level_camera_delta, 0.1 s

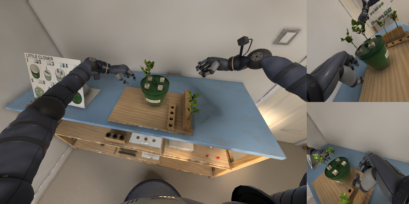R 223 307 477, -76 65 -9, -11 0 99, 6, tips 17 31 106, 18 63 108, 6 43 74, -10 40 66, -21 39 59. L -145 415 557, 44 89 11, -87 45 -22, 22, tips 15 -21 124, 15 -73 125, 6 -43 74, -10 -40 66, -21 -39 59. Camera 564, 0 74 67, 100 0 0

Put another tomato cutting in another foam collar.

R519543478500499500501i500499500m500501500r500500500l500500500 L500500500500500500499t500500500i500501499m500500500r500500500l500500500
